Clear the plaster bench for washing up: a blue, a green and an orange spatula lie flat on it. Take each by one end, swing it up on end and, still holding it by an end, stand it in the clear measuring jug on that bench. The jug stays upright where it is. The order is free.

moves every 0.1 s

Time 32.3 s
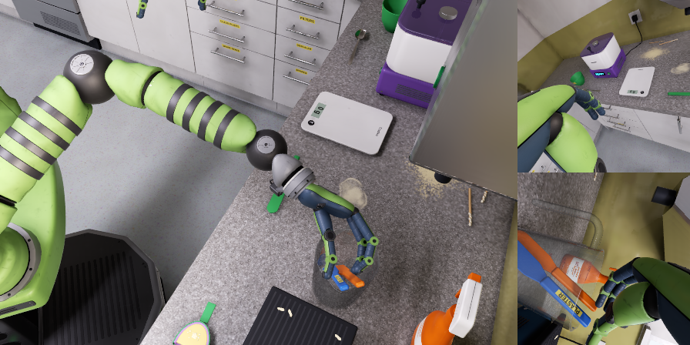C554 R541674326511532406599503513038t515514647i524568644m506568644e422639409 L456635461500600500405500469118t515527641i523390644m506390644e336575472

R495475537506503501500e488486502
R494481549511505501500
R493489556514507501500
R493497559516508501500
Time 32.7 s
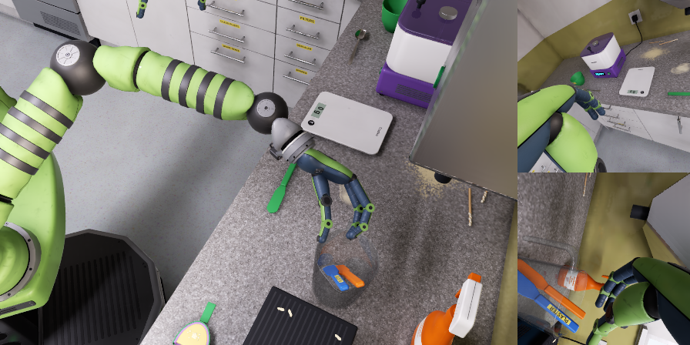C554 R539668339507540409600503509038t515514647i524568644m506568644e417634409 L455635461500600500405500469118t515527641i523390644m506390644e336575472

R493503560517508501500
R493508559518508501500
R492512558519509500500
R493515557520509500500
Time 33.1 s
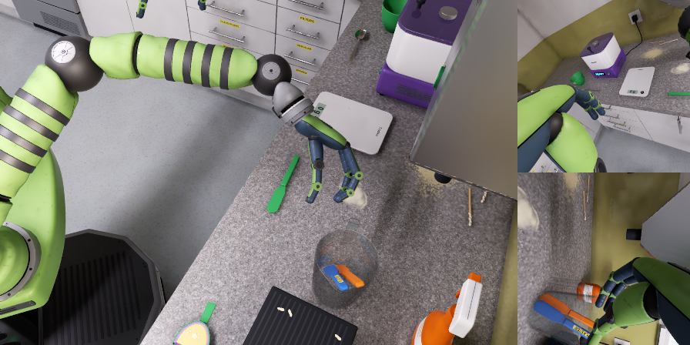C554 R536670361498558418600503501038t515514647i524568644m506568644e417632408 L455635461500600500405500469118t515527641i523390644m506390644e336575472

R493517556520509499500e506503498
R493519554520509499500e507506499
R493521552521510498500
R493523550521510498500
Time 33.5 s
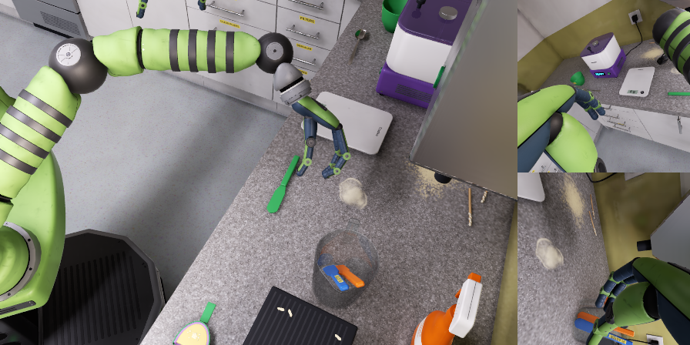C554 R533679384490577437599504489038t515514647i524568644m506568644e418633408 L455635461500600500405500469118t515527641i523390644m506390644e336575472

R493523547521510497500
R493524542521510496500
R493524538521510496500
R494525534521509495500
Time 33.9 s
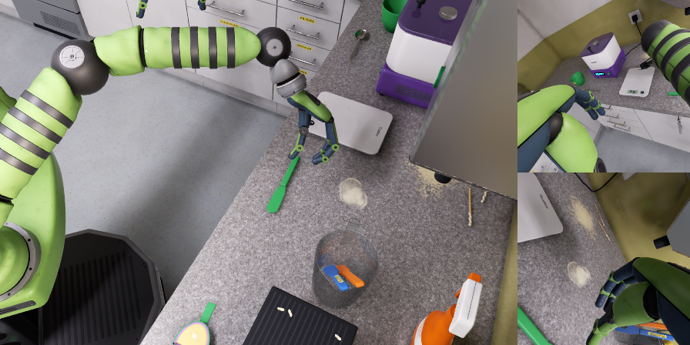C554 R530688401487591460597504478038t515514647i524568644m506568644e419633408 L455635461500600500405500469118t515527641i523390644m506390644e336575472

R494526531520509495500
R494527527520509494500e491503507
R495529523520510494500e490504507
R495529517519509494500e490504508
